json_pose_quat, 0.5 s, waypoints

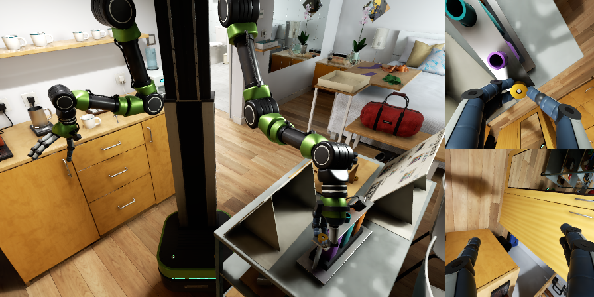R 302 -482 198, 45 -45 -77, 74 -29 61, 126, tips 0 -75 146, 12 74 147, -12 74 147. L 652 435 154, -1 -1 -100, 100 0 -1, 18, tips 0 19 144, 12 -17 146, -12 -16 145. Base. Camera 1130 156 744, -85 1 -53, 1 100 0
{"right": {"position": [0.302, -0.482, 0.198], "rotation": [0.330, 0.800, 0.494, 0.079], "gripper": 0.126, "thumb": [0.000, -0.075, 0.146], "index": [0.012, 0.074, 0.147], "middle": [-0.012, 0.074, 0.147]}, "left": {"position": [0.652, 0.435, 0.154], "rotation": [0.001, -0.708, -0.707, 0.006], "gripper": 0.018, "thumb": [0.000, 0.019, 0.144], "index": [0.012, -0.017, 0.146], "middle": [-0.012, -0.016, 0.145]}, "base": [0.000, 0.000, 0.000]}

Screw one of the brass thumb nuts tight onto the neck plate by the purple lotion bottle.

{"left": {"position": [0.651, 0.434, 0.154], "rotation": [0.002, -0.978, -0.207, 0.004], "gripper": 0.001, "thumb": [0.000, 0.003, 0.138], "index": [0.012, -0.004, 0.141], "middle": [-0.012, -0.004, 0.142]}}
